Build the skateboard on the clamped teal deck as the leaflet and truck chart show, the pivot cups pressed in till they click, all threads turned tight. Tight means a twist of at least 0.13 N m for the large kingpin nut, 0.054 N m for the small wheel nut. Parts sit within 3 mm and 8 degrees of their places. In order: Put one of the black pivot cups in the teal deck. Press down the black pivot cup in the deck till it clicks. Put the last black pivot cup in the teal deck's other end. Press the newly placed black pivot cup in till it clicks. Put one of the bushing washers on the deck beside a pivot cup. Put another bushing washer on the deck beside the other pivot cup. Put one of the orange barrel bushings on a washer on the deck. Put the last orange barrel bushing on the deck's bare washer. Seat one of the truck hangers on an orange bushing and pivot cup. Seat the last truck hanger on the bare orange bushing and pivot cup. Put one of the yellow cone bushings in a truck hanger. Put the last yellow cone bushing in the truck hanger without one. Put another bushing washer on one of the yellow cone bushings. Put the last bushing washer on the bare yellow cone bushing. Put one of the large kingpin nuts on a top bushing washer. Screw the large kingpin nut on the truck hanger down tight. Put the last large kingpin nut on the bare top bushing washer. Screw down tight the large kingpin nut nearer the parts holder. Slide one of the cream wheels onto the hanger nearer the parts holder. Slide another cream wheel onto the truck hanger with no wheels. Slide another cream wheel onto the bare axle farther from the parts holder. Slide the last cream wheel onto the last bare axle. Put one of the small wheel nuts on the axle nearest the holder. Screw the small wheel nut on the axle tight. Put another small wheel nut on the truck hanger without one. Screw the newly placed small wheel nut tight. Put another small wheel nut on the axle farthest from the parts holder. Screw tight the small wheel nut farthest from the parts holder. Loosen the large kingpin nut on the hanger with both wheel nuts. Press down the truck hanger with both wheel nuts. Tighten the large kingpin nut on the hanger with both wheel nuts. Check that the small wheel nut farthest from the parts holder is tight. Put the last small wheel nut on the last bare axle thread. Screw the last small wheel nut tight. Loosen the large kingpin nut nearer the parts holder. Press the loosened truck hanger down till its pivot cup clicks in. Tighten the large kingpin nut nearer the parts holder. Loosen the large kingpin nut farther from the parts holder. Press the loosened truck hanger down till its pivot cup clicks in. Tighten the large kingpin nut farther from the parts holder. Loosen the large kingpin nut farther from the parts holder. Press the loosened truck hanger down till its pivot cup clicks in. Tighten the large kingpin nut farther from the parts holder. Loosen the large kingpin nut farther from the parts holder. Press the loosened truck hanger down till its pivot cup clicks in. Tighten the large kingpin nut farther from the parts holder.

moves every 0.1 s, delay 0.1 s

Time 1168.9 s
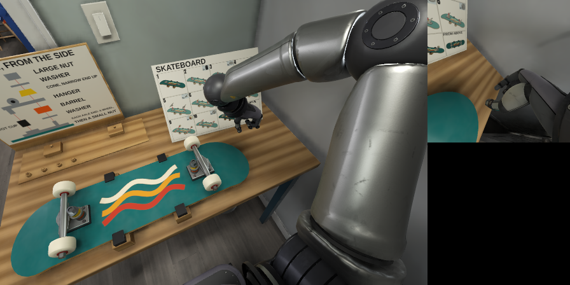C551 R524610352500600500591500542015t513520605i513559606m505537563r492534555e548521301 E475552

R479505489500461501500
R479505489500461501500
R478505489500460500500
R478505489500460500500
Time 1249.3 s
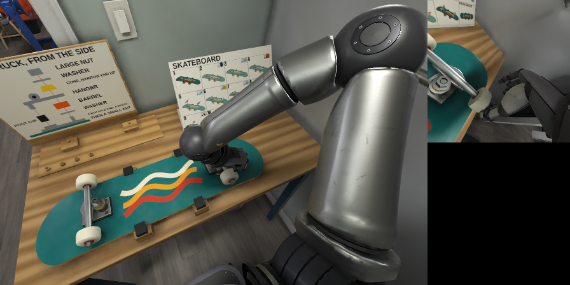C551 R514620323500600500594500535048t513498604i513580605m506537562r492533555e547527306 E475552

hold
R499511498
R499522497
R499528498
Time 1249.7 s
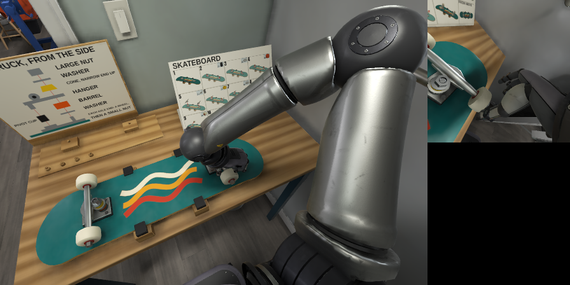C551 R514621322500600500594500535048t513498604i513580605m506537562r492533555e546527307 E475552

R500525499
R501517500
R503510500
R504504501
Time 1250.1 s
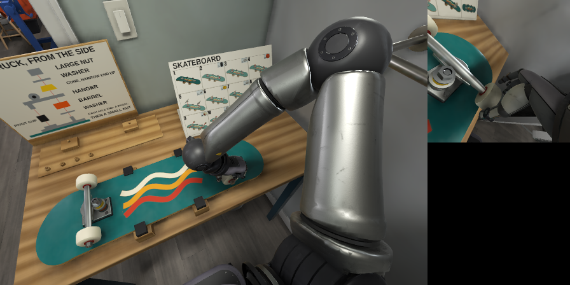C551 R515629322500600500594500535048t513498604i513580605m506537562r492533555e542531310 E475552

R504501501
R504500501
R503500501
R503500501
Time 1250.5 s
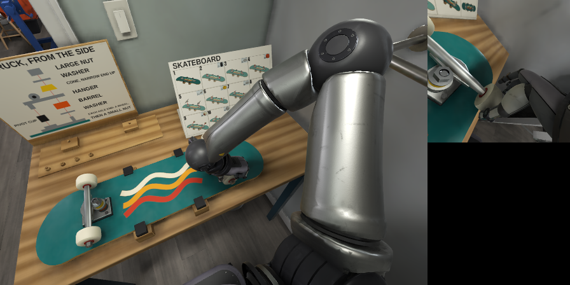C551 R516630323500600500594500535049t513497604i513580605m506537562r492533555e543531311 E475552

hold
R501499500
Rt500504501
hold
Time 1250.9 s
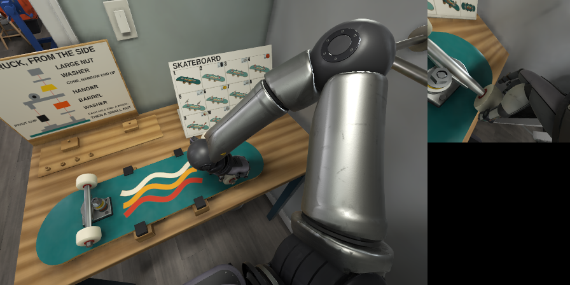C551 R517630323500600500594500535051t512495604i513580605m506537562r492533555e544531311 E475552

Rt500505501
hold
Rt501506501
hold
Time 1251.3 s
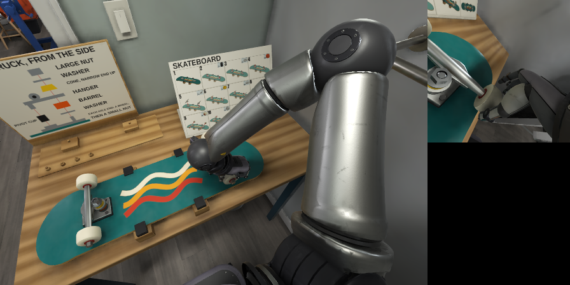C551 R517630323500600500594500535050t512496604i513580605m506537562r492533555e544531311 E475552

R501500500t501506501
Rt501506501
Rt501507501
hold
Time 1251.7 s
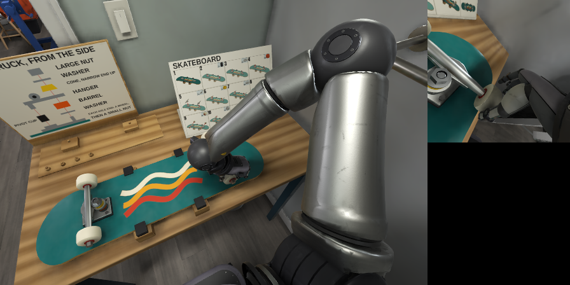C551 R517630323500600500594500535050t513496604i513580605m506537562r492533555e544531311 E475552

hold
R501499500t501508501
hold
R502499500
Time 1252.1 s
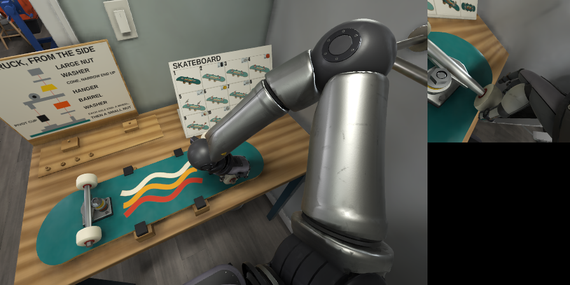C551 R517630323500600500594500535050t513497604i513580605m506537562r492533555e544531311 E475552

Rt501508501
hold
Rt500508501
hold
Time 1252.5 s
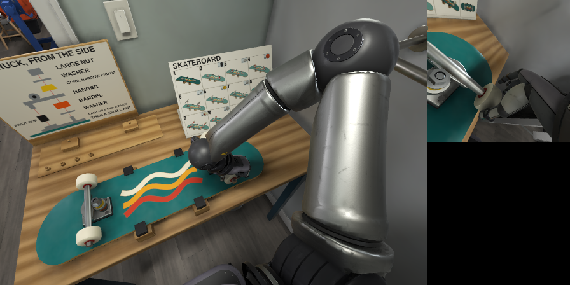C551 R517630323500600500594500535048t513498604i513580605m506537562r492533555e545531310 E475552

hold
hold
R500500500
hold
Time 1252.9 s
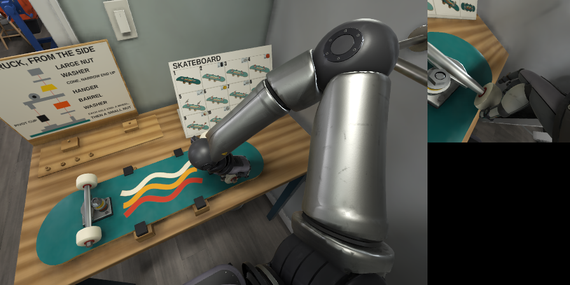C551 R517630323500600500594500535047t512499605i513580605m506537562r492533555e545531310 E475552

Rt501506500
Rt501505500
Rt501503500i500502500
R497499498t501500501i500504500
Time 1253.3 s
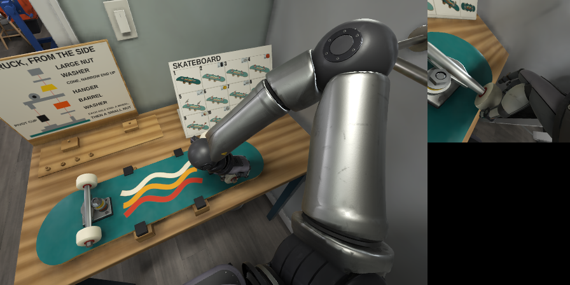C551 R517630323500600500594500535047t512499604i513580605m506537562r492533555e545531310 E475552

R492499495t501499501
R490499495
Rt500497500
Rt499496500
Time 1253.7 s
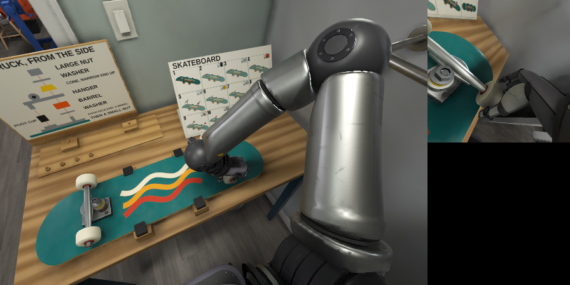C551 R515630322500600500594500535050t513498605i513584605m506537562r492533555e542531311 E475552

hold
hold
hold
R500485500t500503500i500497500
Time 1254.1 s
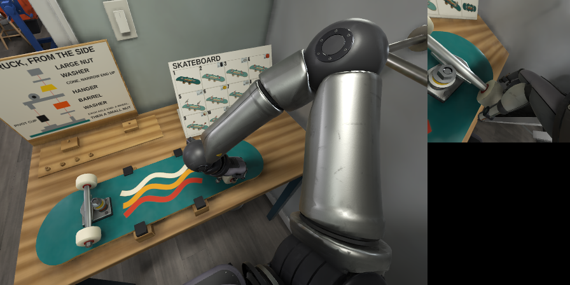C551 R515630322500600500594500535054t512494605i513584605m506537562r492533555e542531311 E475552

R499473503t500509502i500490502r500500499
R495471512t500502500i500497500r499500500
R489479523t500510501i500490501r500500499
R480488539t501523500i501477500m500500497r500500498
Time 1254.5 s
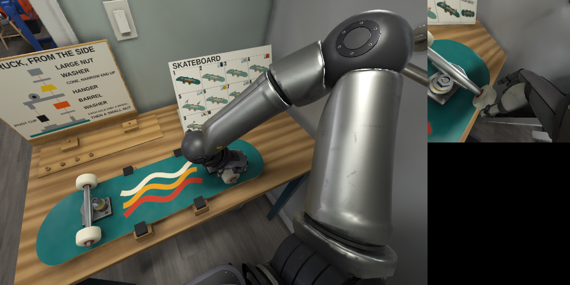C551 R514623325500600500594500535046t512500606i513578606m506537562r491533555e545528308 E475552

R473495552t500499500i500499500m499500500r500500501
R468498561t501510499i501490499m500500499r500501499
R467499562t500485498i500517498m500500502r500500502
R470500558t500490498r500500501
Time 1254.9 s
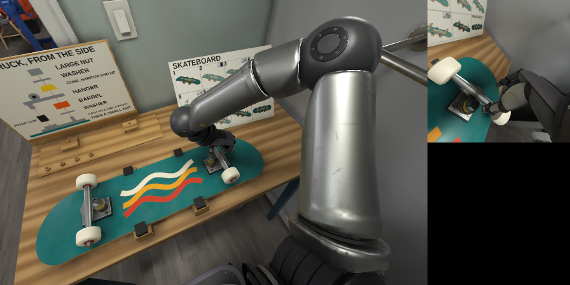C551 R506621341501600500594500535030t513510606i513567607m505537561r492534554e540531310 E475552

R474501551
R481507538
R487513525
R493520513
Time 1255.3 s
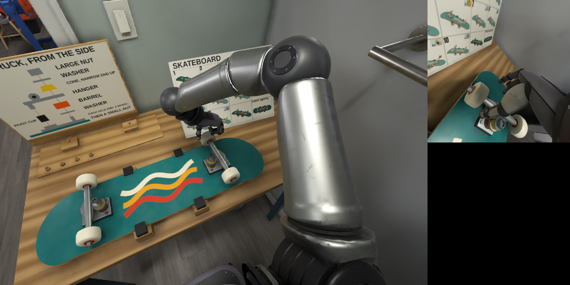C551 R498622357501600499594500535048t513499605i513581605m505537562r492534556e530538315 E475552

R498523505
R500518501
hold
hold
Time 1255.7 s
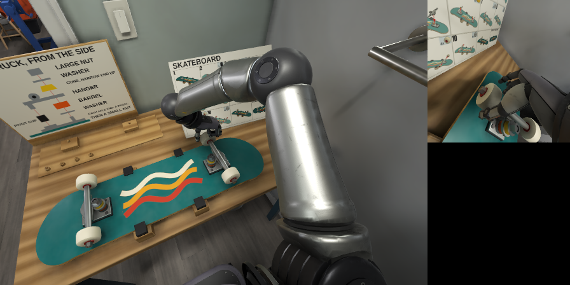C551 R497629360500600500594500535049t513498604i513581605m505537562r492534556e527543317 E475552

hold
hold
R502500500
R504500500
R505500501
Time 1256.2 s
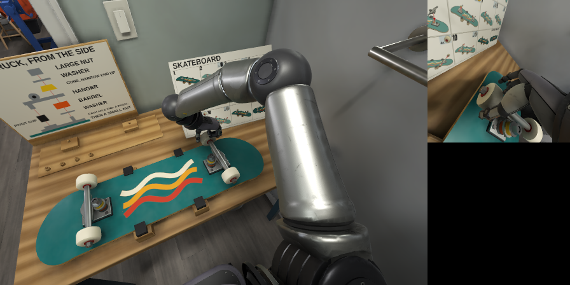C551 R497630360500600500594500535049t513498604i513581605m505537562r492534556e527543317 E475552

R505500501
hold
R503499500
R503499500
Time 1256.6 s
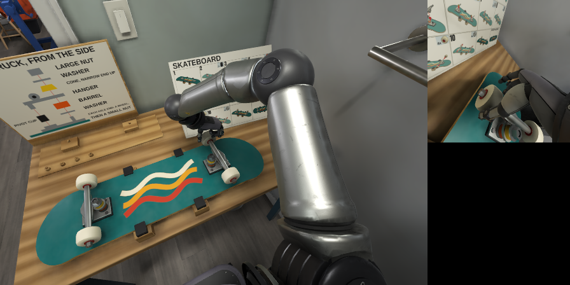C551 R499630361500600500594500535050t513497604i513581605m505537562r492534556e528543318 E475552

Rt500502500
hold
Rt500504501
Rt500505501
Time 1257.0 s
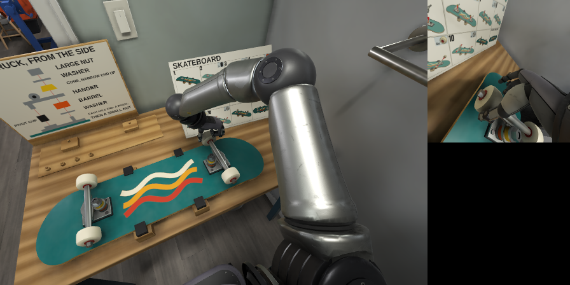C551 R499630361500600500594500535051t513495604i513581605m505537562r492534556e528543318 E475552

hold
Rt500506501
Rt500506501
Rt500507501
R502499500
Rt500507501
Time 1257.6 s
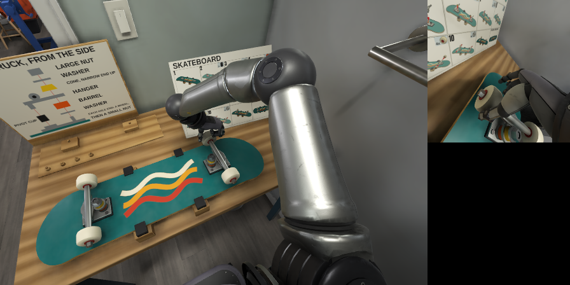C551 R499630361500600500594500535050t513496604i513581605m505537562r492534556e529543318 E475552

Rt500507501
hold
Rt500508501
hold
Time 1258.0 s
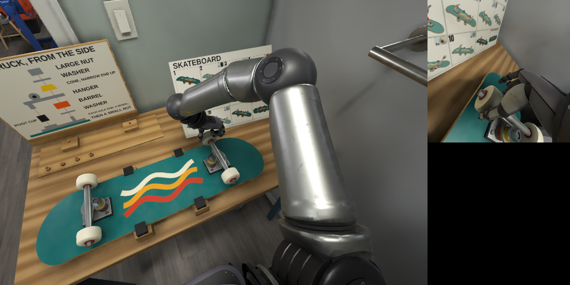C551 R500630361500600500594500535050t512496604i513581605m505537562r492534556e529543318 E475552

hold
Rt501509501
R502500500
hold
Rt500509501
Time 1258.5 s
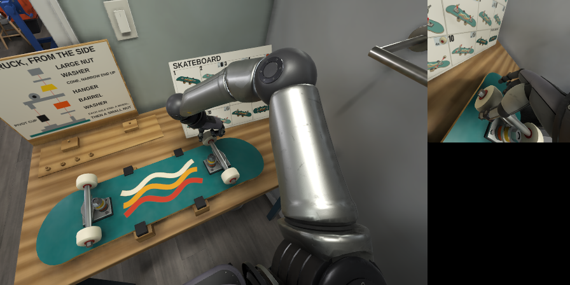C551 R500630361500600500594500535049t513497604i513581605m505537562r492534556e529543318 E475552

hold
hold
R496499497t500506501i499502500
R492499495t500504501i500504500
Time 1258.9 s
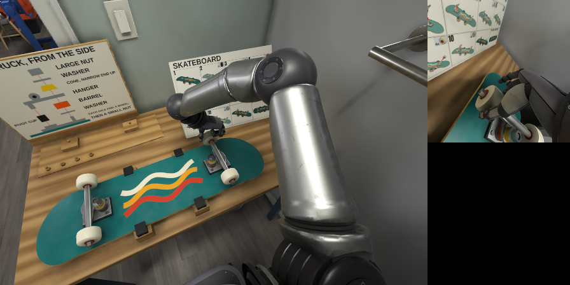C551 R500630361500600500594500535049t512498604i513581605m505537562r492534556e529543318 E475552

R492499495t500503501
R494499496t500500501
Rt500496500
Rt500494499
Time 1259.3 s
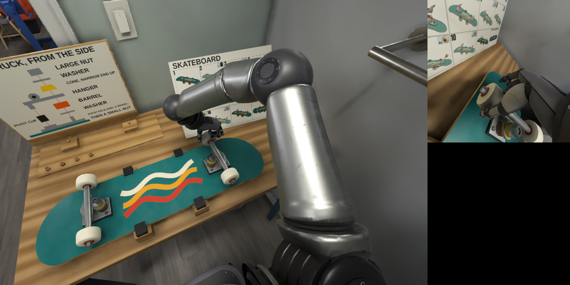C551 R497630360500600500594500535048t513501605i513585605m505537562r492534556e527543317 E475552

Rt500495499
hold
hold
R498488498t500499500
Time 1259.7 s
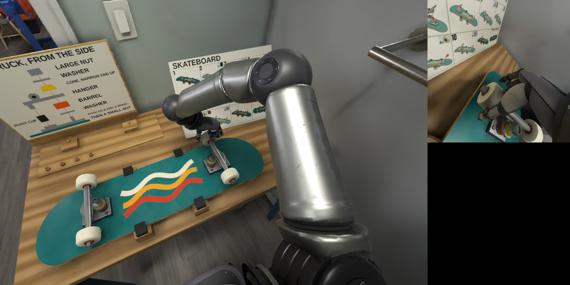C551 R497630360500600500594500535053t513495605i513585605m505537562r492534556e527543317 E475552

R497477498
R497463498
R499458498
R499467498
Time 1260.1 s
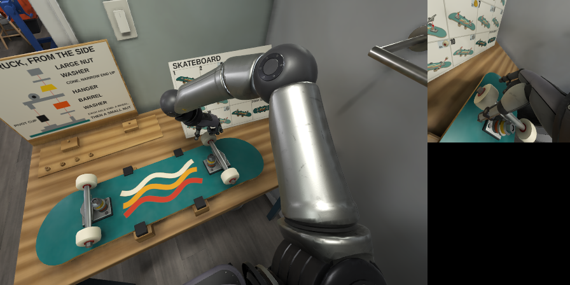C551 R497624360500600500594500535055t512494605i513585605m505537562r492534556e528540316 E475552

hold
hold
hold
hold
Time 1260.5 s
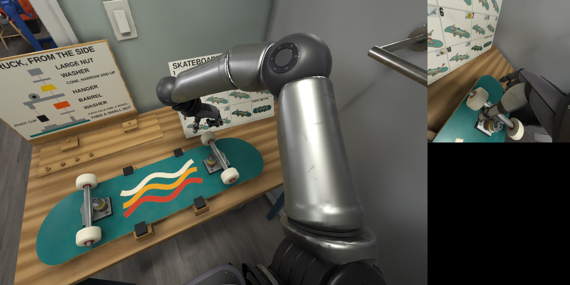C551 R496616360500600500594500535054t512494605i513585605m505537562r492534556e530537314 E475552

R500499499
B504500500
B517501500
B533502500
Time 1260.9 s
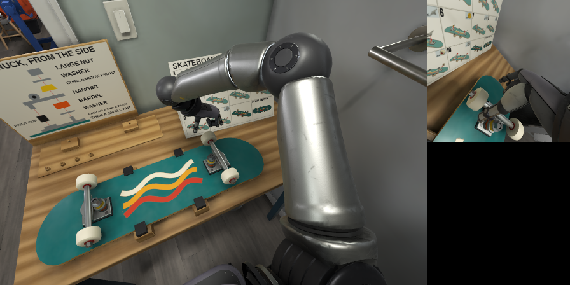C551 R496616360500600500594500535054t512494605i513585605m505537562r492534556e529537315 E475552

B544503500
B547503500
B540502501
B525501501
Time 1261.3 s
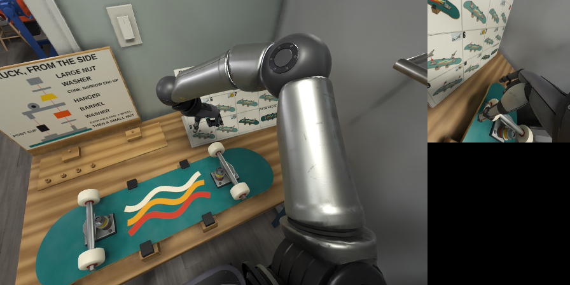C551 R497616360500600500594500535054t512494605i513585605m505537562r492534556e530537314 E475552

hold
hold
hold
hold
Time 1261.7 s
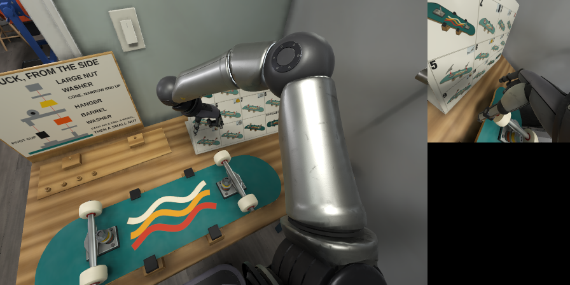C551 R497616359500600500594500535054t512494605i513585605m505537562r492534556e530536314 E475552

hold
hold
hold
hold
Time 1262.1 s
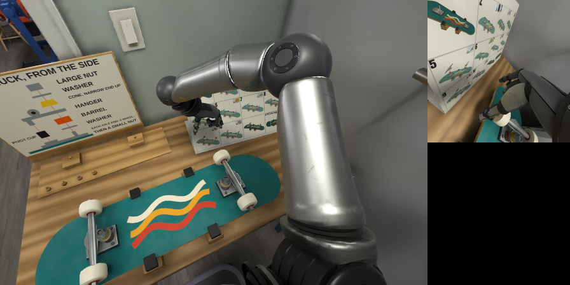C551 R497616360500600500594500535054t512494605i513585605m505537562r492534556e530537314 E475552

R511499489492508505500t500507500i500492500
R521500479483516511500t500511500i500487500
R531501471476522516500t500511500
R534501468473524517500t500509500i500489500
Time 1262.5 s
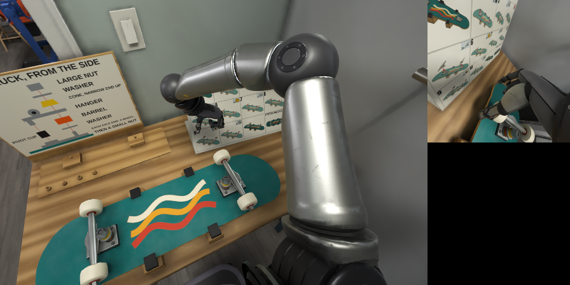C551 R500616357496600493596506528045t513500605i513577606m505537562r492534556e534537315 E475552

R534501467473524517500t500510500i500488500
R534501467472524517500t500510500i500488500
R534503466473524517500t500508500i500495500
R534505466472524517500t500504500i500499500
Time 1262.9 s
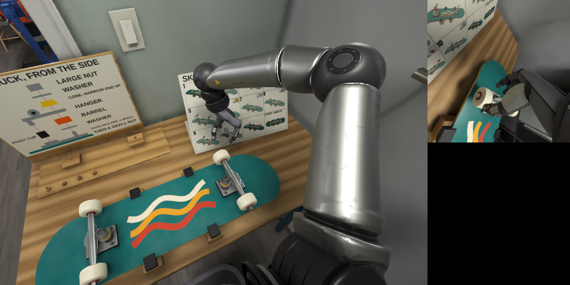C551 R510616346471590468596529496026t513511605i513563605m505537562r492534556e552541314 E475552

R534508465473524517500t501507499i501490498m500500499r500500499
R534510465472524518500t500502500i500498500m499500500r500501500
R534512465473524518500t500508498i500492498r500500499
R534513464473524517500t500501500i499503501m500500501r500500501
